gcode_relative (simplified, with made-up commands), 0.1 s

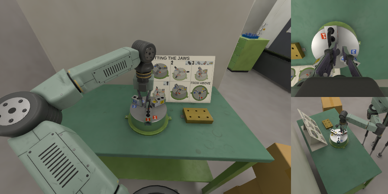R 636 121 163, -1 0 -100, -12 99 0, 17. Base. Camera 240 20 528, 76 18 -63, 23 -97 0

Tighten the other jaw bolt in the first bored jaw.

G91 G1 X-3.3 Y-19.6 Z0.0 A0.0 B0.0 C-0.9 S17.1
